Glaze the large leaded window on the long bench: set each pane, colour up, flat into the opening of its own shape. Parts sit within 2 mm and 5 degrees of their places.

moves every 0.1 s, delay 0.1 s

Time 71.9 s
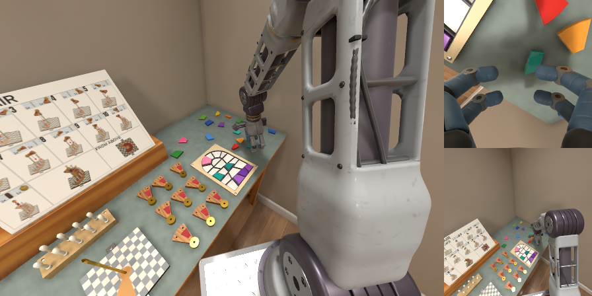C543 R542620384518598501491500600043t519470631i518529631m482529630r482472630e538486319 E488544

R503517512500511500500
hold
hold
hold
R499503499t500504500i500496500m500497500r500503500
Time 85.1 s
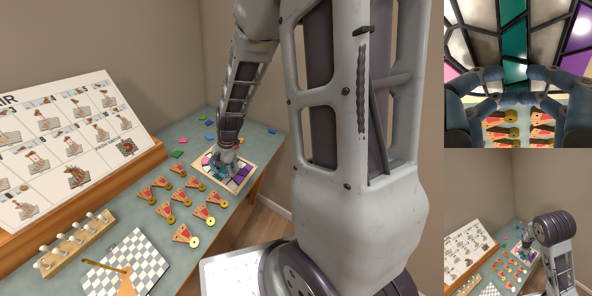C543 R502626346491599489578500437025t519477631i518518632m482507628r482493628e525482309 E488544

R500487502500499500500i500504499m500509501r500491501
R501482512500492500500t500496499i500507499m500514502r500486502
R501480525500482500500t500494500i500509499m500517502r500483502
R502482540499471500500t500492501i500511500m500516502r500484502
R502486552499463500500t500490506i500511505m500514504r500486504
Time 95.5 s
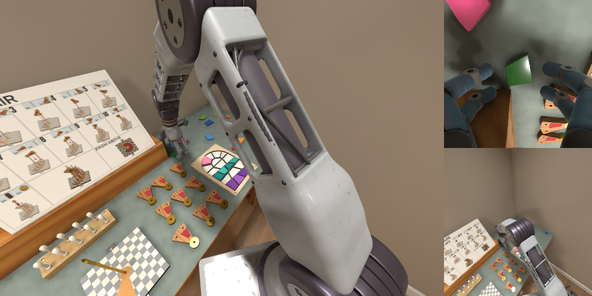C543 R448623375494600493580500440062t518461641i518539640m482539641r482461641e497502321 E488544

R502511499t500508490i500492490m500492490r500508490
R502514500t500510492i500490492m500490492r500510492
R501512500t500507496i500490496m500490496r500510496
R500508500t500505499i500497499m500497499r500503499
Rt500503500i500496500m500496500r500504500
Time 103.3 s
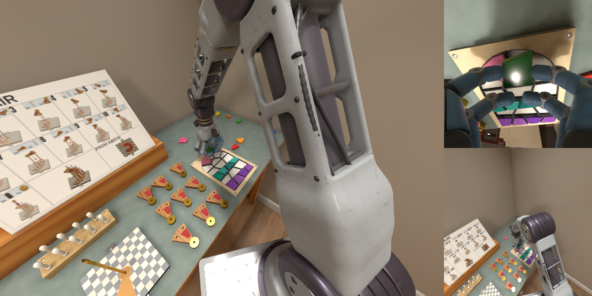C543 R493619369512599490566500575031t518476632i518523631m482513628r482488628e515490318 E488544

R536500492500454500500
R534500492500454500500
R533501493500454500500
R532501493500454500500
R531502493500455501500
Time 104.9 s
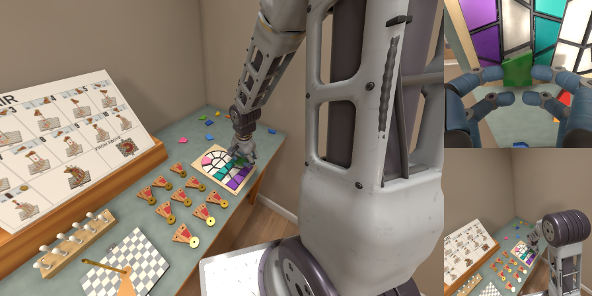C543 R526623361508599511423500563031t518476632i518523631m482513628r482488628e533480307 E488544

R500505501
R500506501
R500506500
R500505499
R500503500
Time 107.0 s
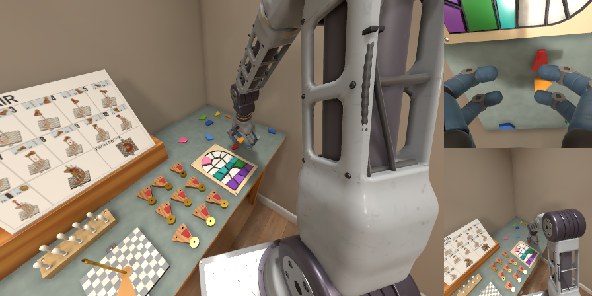C543 R527615385509599511424500565047t518469631i518532631m482529630r482471630e534484315 E488544

R505501560
R504503560501501499500
R504504560501502500500
R505506560
R505509560502501499500
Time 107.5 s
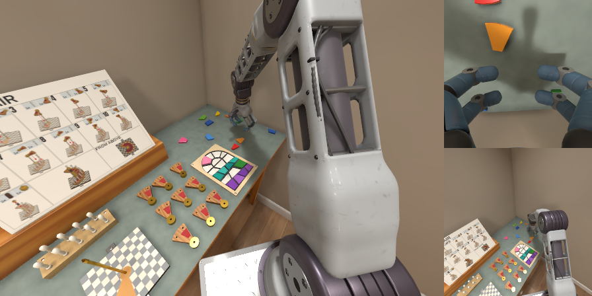C543 R530615420510599511426500567045t518470631i518531631m482530630r482470631e535503338 E488544

R504513557502501499500
R503515551
R503518540501501499500
R502519529
R501513515
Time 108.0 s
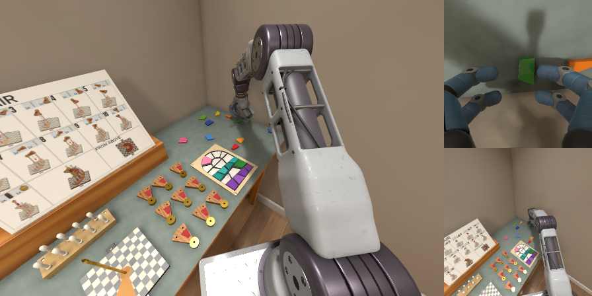C543 R532622444512599511427501568045t518470631i518531631m482530630r482470631e534522351 E488544

R500505505
hold
hold
R500503499t500503500i500498500m500498500r500502500
R500506499t500506500i500495500m500495500r500505500
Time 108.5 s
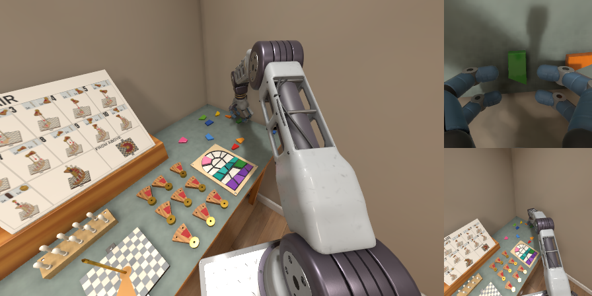C543 R532625448512598512427501568045t518470631i518531631m482530630r482470631e534528354 E488544

R500506500t500509500i500491500m500492500r500509500
R500504500t500511500i500489500m500489500r500511500
Ri500488500m500488500r500512500
R500501500t500506500i500488500m500488500r500512500
Rt500505500i500495500m500495500r500505500
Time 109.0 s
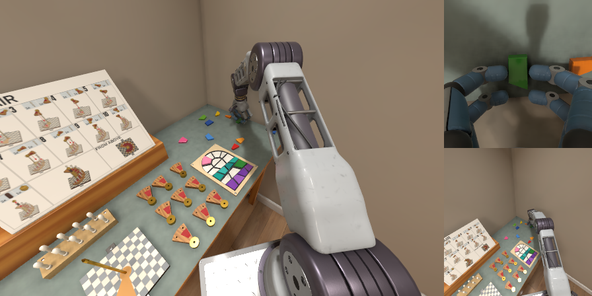C543 R532628448512598512427501568022t518482631i518520631m482520631r482481631e534528354 E488544

Rt500494499i500500499m500495500r500505500
Rt500497498i500496497m500499499r500501499
Rt500499497i500493496m500496497r500504497
Rt500505498i500490497m500494497r500506497
Rm500493497r500507497
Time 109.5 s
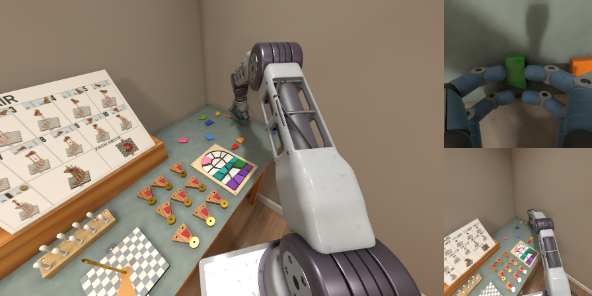C543 R532628448512598512427501568019t518479630i518514630m482512630r482488630e534529354 E488544

R500497500t500506498
R500494500i500492496
R500488500i500491496m500498500
R500485500
R500489500
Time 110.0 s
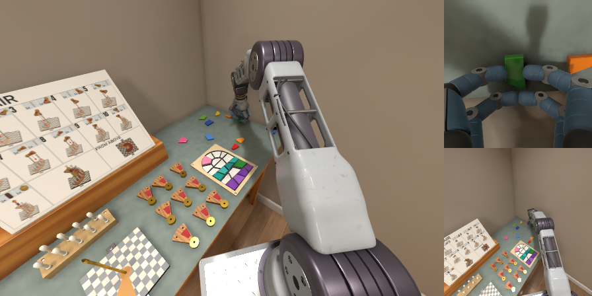C543 R532625448512598512427501568018t518480631i518514631m482507628r482493628e534527354 E488544

hold
hold
R497497487
R494494471
R490492454
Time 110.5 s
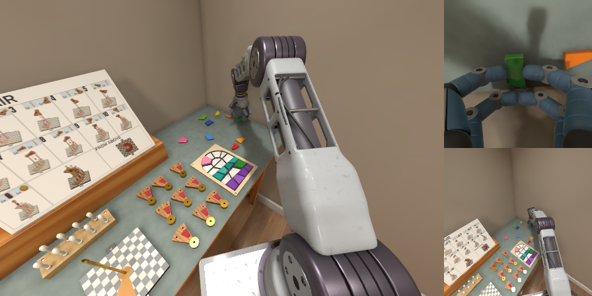C543 R532622446512598512427501568018t518480631i518514631m482507628r482493628e534524352 E488544

R488495443500499501500
R486495437
R486497436499499500500
R486499436
R486499436499499500500
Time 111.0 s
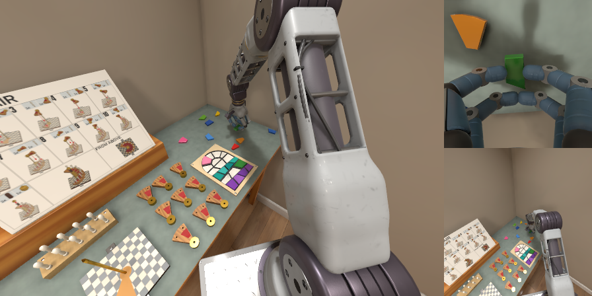C543 R525619417511598513426499567018t518480631i518514631m482507628r482493628e531501335 E488544

R486500436
R486500436499499500500
R486500436498499500500
R487500436
R486502436499499500500
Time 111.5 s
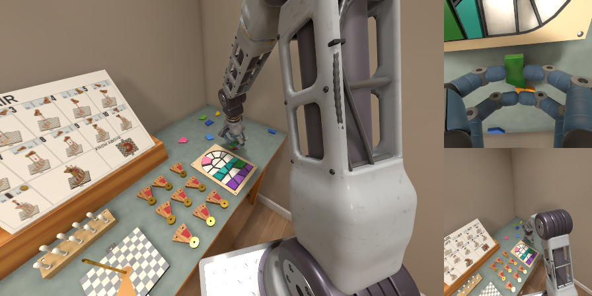C543 R518619383511599513424500565018t518480631i518514631m482507628r482493628e528486316 E488544

R486503437
R487503440499499500500
R489504446
R491505457
R493506469
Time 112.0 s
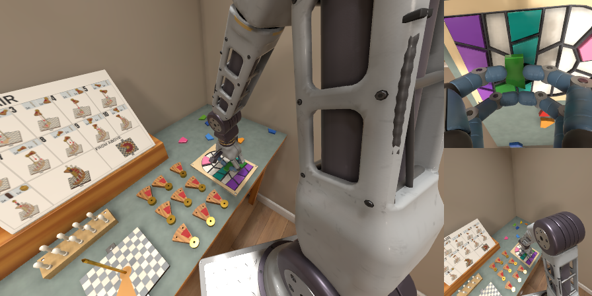C543 R511621351511599513423500564018t518480631i518514631m482507628r482493628e525478300 E488544

R497504484499500501500
R499502495
hold
hold
R500502501
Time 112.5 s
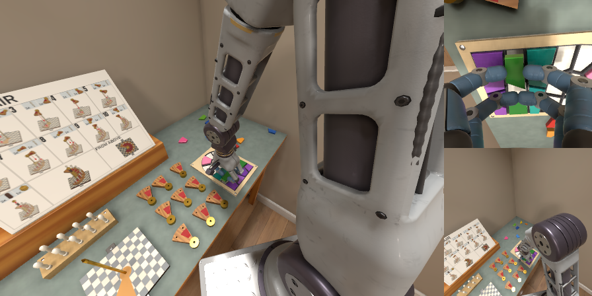C543 R509623342510599512423500564018t518480631i518514631m482507628r482493628e524477297 E488544

R499504501500499500500
R499505500t500505498i500491494
R500505500
R500505500
R500505500
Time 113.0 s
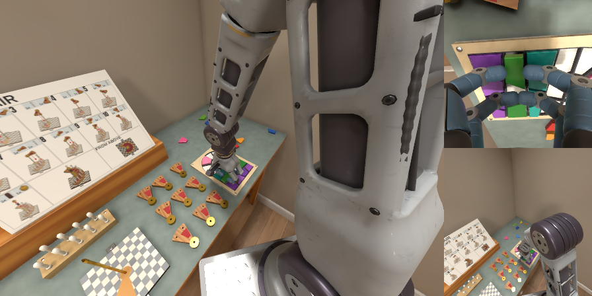C543 R509624343510599512423500564018t518479631i518513631m482507628r482493628e523478299 E488544

R500504500
hold
R500501500
hold
hold
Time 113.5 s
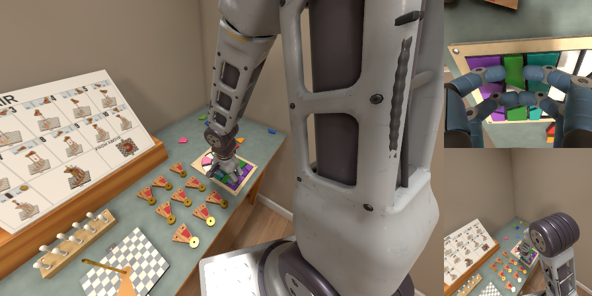C543 R509626343510599512423500564018t518479632i518513630m482507628r482493628e522479300 E488544

R500500500t500505497i500494497m500499499
R500499500t500502499i500498499m500499500r500501500
R500498500t500499500i500501500m500501500r500499500
R500496500
R500491500t500498500i500501500m500501500r500499500
R500487502i500503500m500506501r500494501
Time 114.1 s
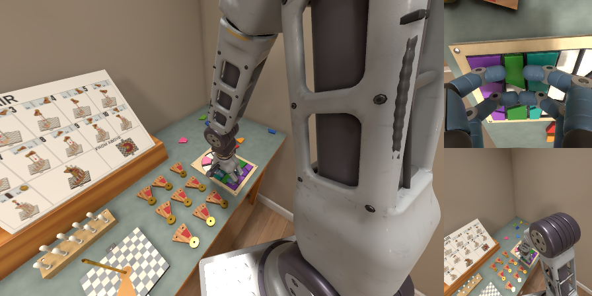C543 R509625343510599512423500564019t518479631i518514630m482507628r482492628e522478300 E488544

R498482514t500497499i500507500m500512501r500488501
R496479529500499500500t500494501i500510500m500515502r500485502
R494481546t500492501i500512501m500515502r500485502
R493485559500499500500t500491502i500512500m500514501r500486501
R492490565500498500500t500490506i500512504m500513504r500487504
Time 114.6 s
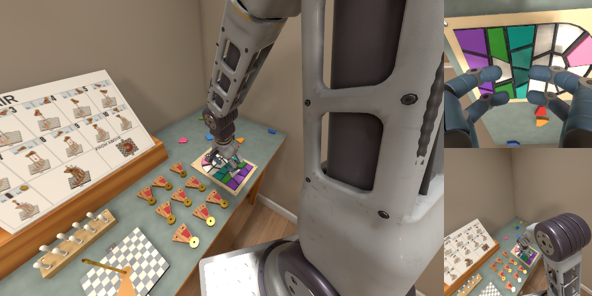C543 R507616354510599512422500563034t519472632i518523631m482521630r482478630e525477298 E488544

R491493566t500490509i500512508m500513508r500487508
R491497566501498499500t500492510i500510510m500510510r500490510
R492499566t500497505m500507507r500493507
R492500566501498500500t500498502m500503504r500497504
R492500566t500500499
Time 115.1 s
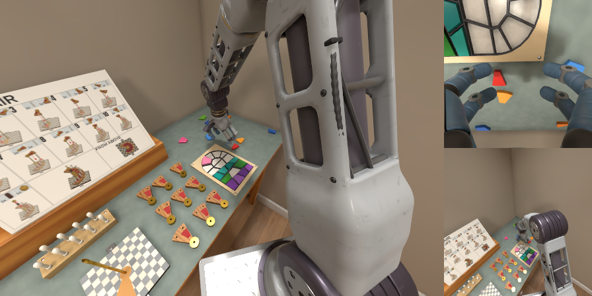C543 R502612392510599512420501561065t519459643i518540641m482540641r482460641e521490320 E488544

R492503566501499500500
R491506565502498500500t500502498
R492510562
R493512556501499500500t500500499
R494517545501499500500t500499500
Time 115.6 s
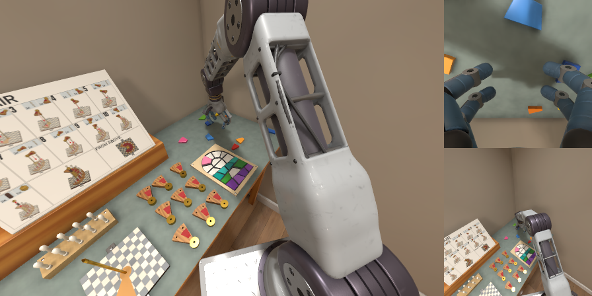C543 R498614423510599513419500558063t519461641i518540641m482540642r482459642e519507337 E488544

R496518532
R498512517501499500500
hold
hold
hold
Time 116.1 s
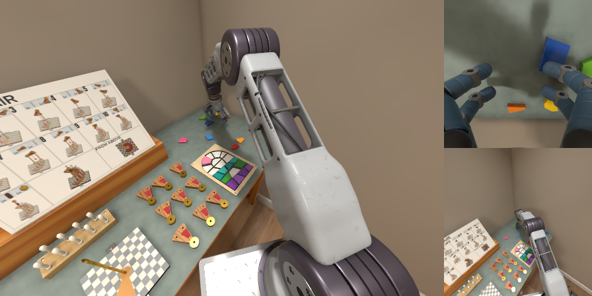C543 R497621438510599514418500557064t519460641i518540641m482540642r482459642e517521347 E488544

B500499500
B506493500
B516482500
B526470500
B532462500
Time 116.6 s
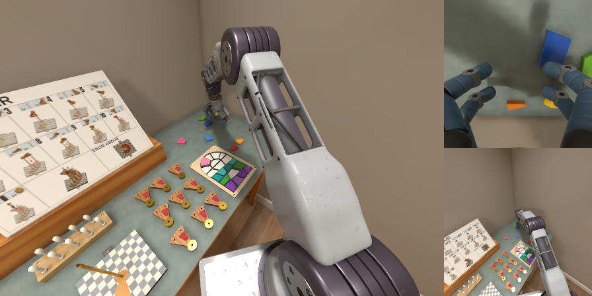C543 R497621438510598514418500557064t519460641i518540641m482540642r482459642e517521347 E488544

B534460501
R500500500 B531464501
B523473501
B512486500
hold
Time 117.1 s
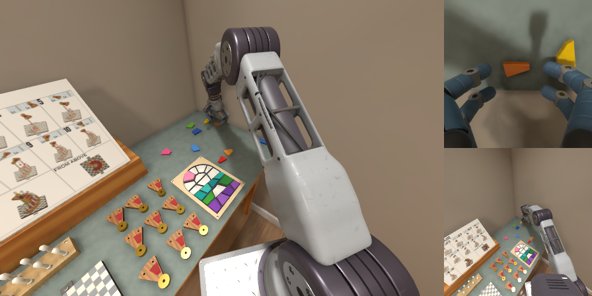C543 R497621438510599514418500557064t519460641i518540641m482540642r482459642e517521347 E488544

hold
hold
hold
hold
R500501500t500501500
R501509500t500504495i500496495m500496495r500504495
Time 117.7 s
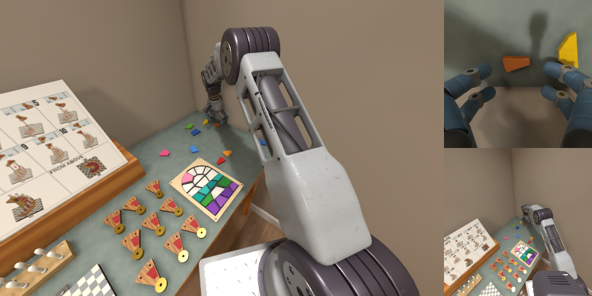C543 R497621438510599514418500557064t519460641i518540641m482540642r482459642e517521347 E488544

R502517501500499500500t500508490i500493490m500493490r500508490
R502517501t500510490i500490490m500490490r500510490
R501511501t500508494i500490494m500490493r500510493
R500506500t500505498i500490498m500489497r500510497
Rt500503500i500490499m500490499r500510499
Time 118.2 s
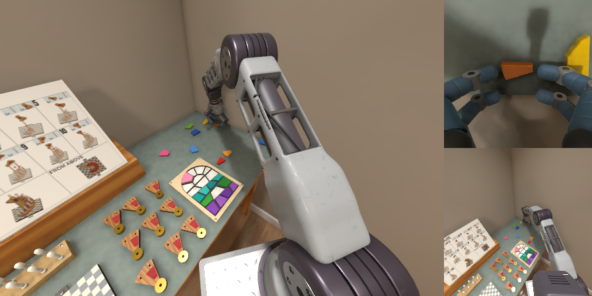C543 R497627438510599514417500556044t519470631i518530631m482530631r482470631e517524348 E488544

Rt500503500i500489500m500490500r500511500
Rt500506500i500489500m500490500r500511500
Rt500502499i500499499m500492500
Rt500504498i500496497m500499499r500500499
Rt500506496i500493494m500499497r500500497
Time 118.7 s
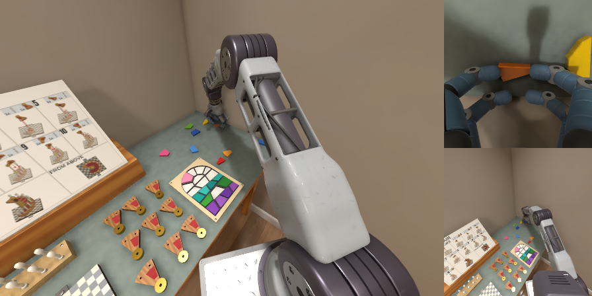C543 R497627438510599514417500556034t519472632i518522632m482515631r482485631e517524348 E488544

Rm500499497r500500497
Rt500509498i500489496m500496498r500504498
hold
hold
R500500500
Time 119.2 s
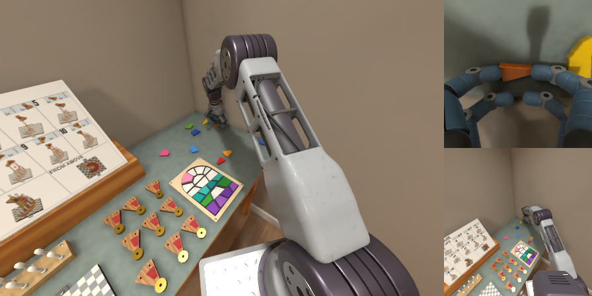C543 R497628438510599514417500556033t519474631i518523631m482513628r482487628e517524348 E488544

R500498500
R500494500
R500488500
R500485500
R500489500
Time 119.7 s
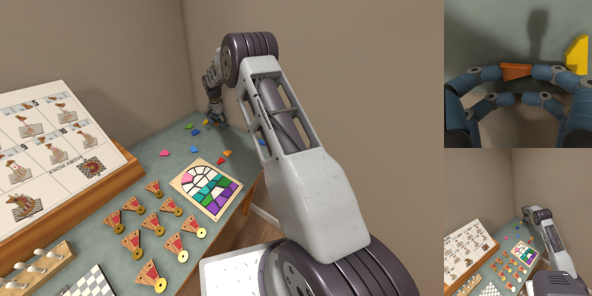C543 R497625438510599514417500556033t519474632i518523632m482512628r482488627e517523348 E488544

hold
hold
hold
R498497487500492500500
R495493471500483500500
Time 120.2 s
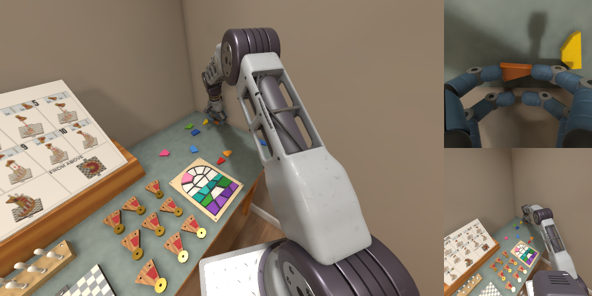C543 R497622437510599514417500556033t519474632i518523632m482512628r482488627e517522347 E488544

R491491453500474500500
R489495440499467500500
R488496432499463501500
R489498431499462500500
R489499431499462500500
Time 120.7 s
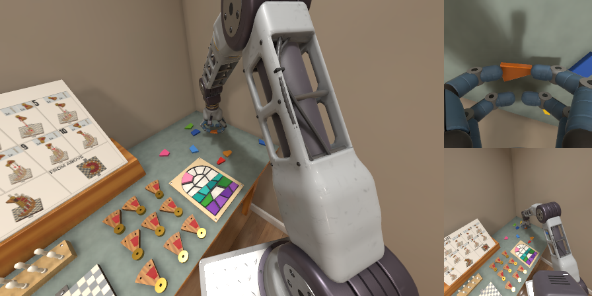C543 R492619409500599517400500503033t519474632i518523632m482512628r482488627e518501331 E488544

R488500430498462500500
R488501429498462500500
R489502430499463500500
R490503433499465500500
R491504439499467499500
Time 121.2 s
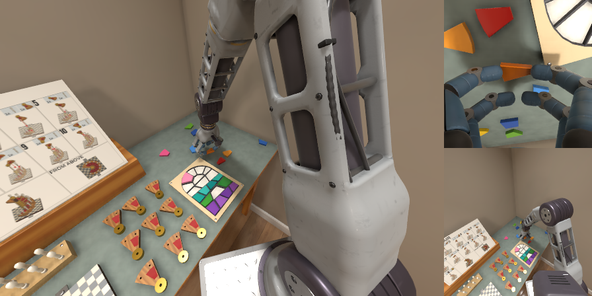C543 R485620371490599513421500439033t519474632i518523632m482512628r482488627e518486312 E488544

R493506451499474499500
R495507465499482500500
R498505482499490500500
hold
R500500500
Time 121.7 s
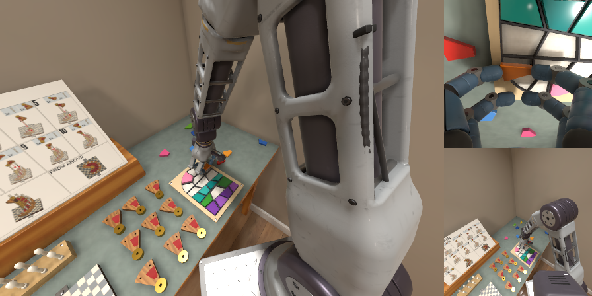C543 R482623352488599508448501415033t519474632i518523632m482512628r482488627e517481303 E488544

hold
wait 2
R499502500
R499503500500499500500
R500505500
R500506500
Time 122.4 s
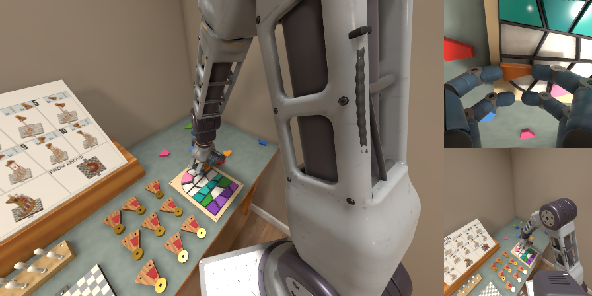C543 R482623352488599508448500415033t519474632i518523632m482512628r482488627e517482304 E488544

R500507500
R500506500
R500505500
R500503500
R500502500
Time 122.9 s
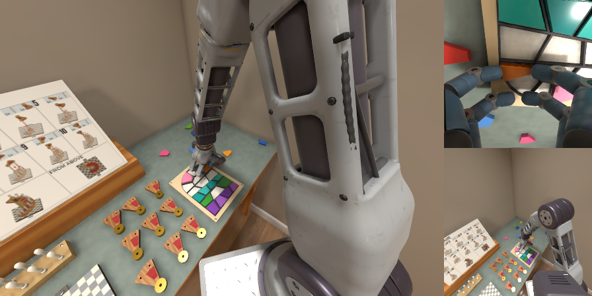C543 R482626352488599508448500414033t519474632i518523632m482512628r482488627e515483306 E488544

hold
hold
Rt500504499i500494498
R500499500t500500501i500499500
R500498500t500499500i500501500m500501500r500499500
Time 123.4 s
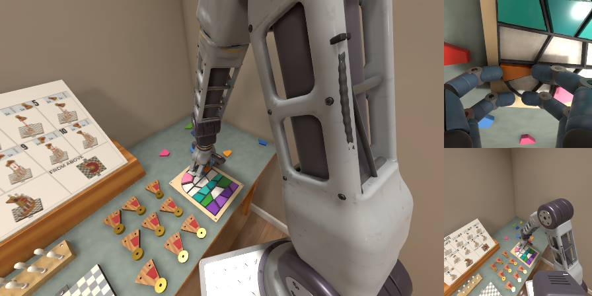C543 R482627352488599508448500414033t519474632i518523632m482512628r482488627e515483306 E488544

R500496500
R500492500t500498499i500502500m500502500r500498500
R501487502500501500500t500497499i500504499m500509501r500491501
R508480510500505500500t500495500i500506499m500514502r500486502
R517477521500510501500t500494501i500509500m500516502r500484502
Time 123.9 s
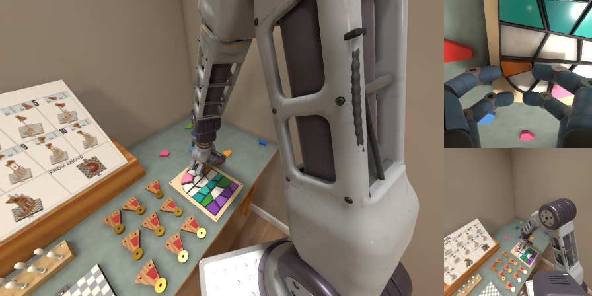C543 R482623352488599508448500415037t519472632i518525632m482514628r482486628e517482304 E488544

R527482533500517501500t500492506i500510506m500516506r500485506
R535491543501522501500t500492509i500510510m500514510r500486510
R540501547501524501500t500493508i500507508m500510509r500490509
R539508546501523500500t500497503i500503503
R531517536501518500500t500501500
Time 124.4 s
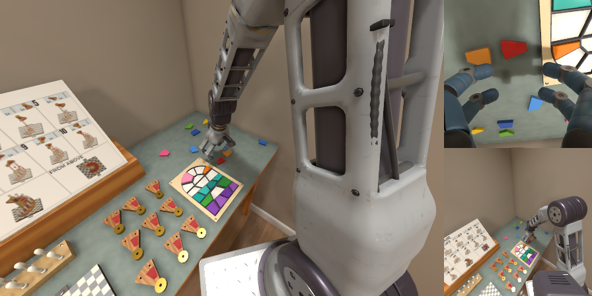C543 R498616370489599512424499435062t519461640i518539640m482537638r482463638e526481307 E488544

R521521525501512500500t500499500
R510515512501506500500t500501499
R503506504
Rt500501499
hold
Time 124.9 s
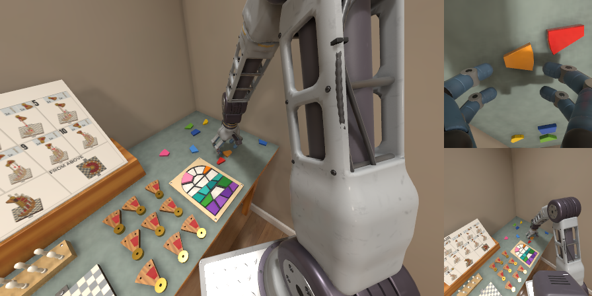C543 R507623382491598515413500452062t519461640i518539640m482539639r482461639e529486318 E488544

hold
hold
R499500499
hold
hold
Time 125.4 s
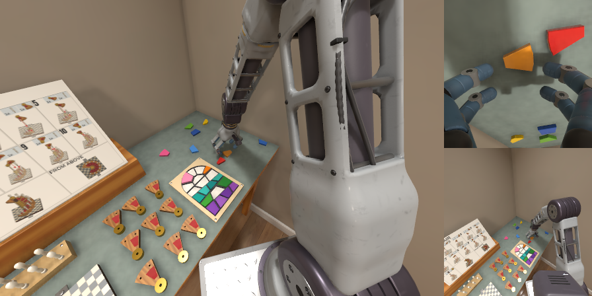C543 R507623382491598515413500451062t519462640i518539640m482539639r482461639e528486317 E488544

hold
R500505499500501500500t500503495i500496495m500497495r500504495
R500510498t500507491i500493491m500493491r500507491
R500512499t500510492i500490492m500490492r500510492
R500509500t500509495i500490495m500490495r500510495
R500505500i500489499m500489499r500511499
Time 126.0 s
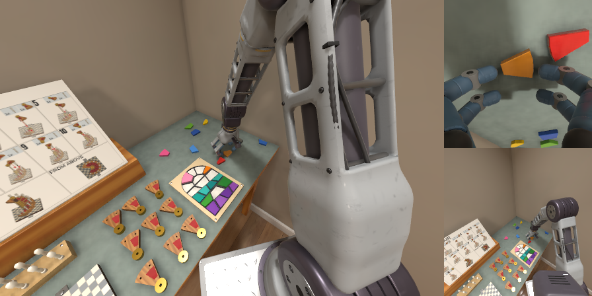C543 R507627381491598515412500452045t519470631i518531632m482530631r482470631e528488319 E488544

R500502500t500503500i500490500m500490500r500511500
Rt500502500i500489500m500489500r500511500
Rt500493505i500500499m500489500r500511500
Rt500495503i500497498m500499499r500501499
Rt500499501i500495497m500499498r500501498
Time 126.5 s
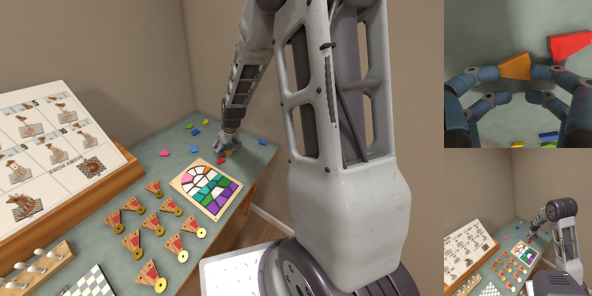C543 R507628381491598515412500452037t519470633i518522631m482515631r482485631e527489320 E488544

Rt500504497i500491497m500497497r500502497
Rt500505495i500491498r500505498
Rt500505495i500492497m500495498
Rt500505497m500498499
R500497500
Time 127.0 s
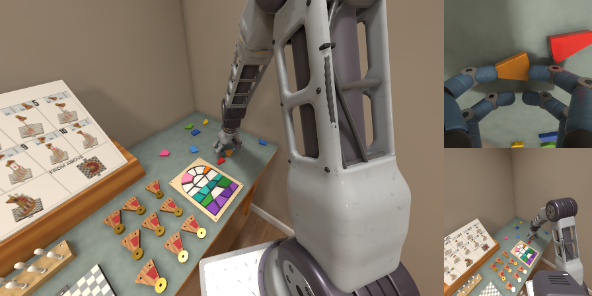C543 R507628381491598515412500452035t519469630i518520631m482512628r482489628e527489320 E488544

R500494500i500492496
R500488500
R500485500
R500488500
hold
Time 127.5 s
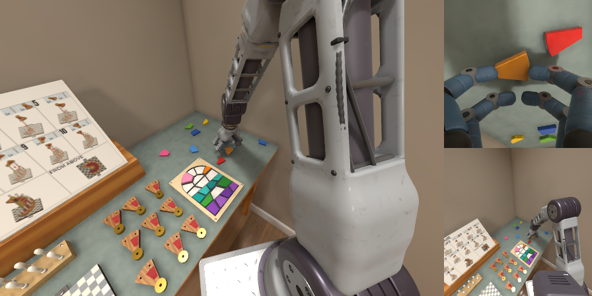C543 R507623381491598516412500452035t519469631i518520631m482512628r482489628e528486317 E488544

hold
hold
R491496491t500504499i500491495
R481493480499500499500
R471492467
R464496458499499500500
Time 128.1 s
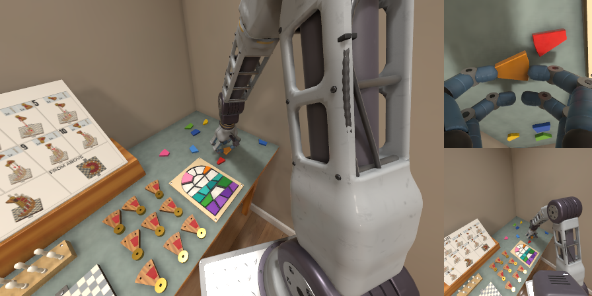C543 R503621377492599515412500452035t519469631i518520630m482512628r482489628e527484313 E488544

R459497454499499500500
R459499454
R459500454498499500500
R460501454498499500500
R462503456
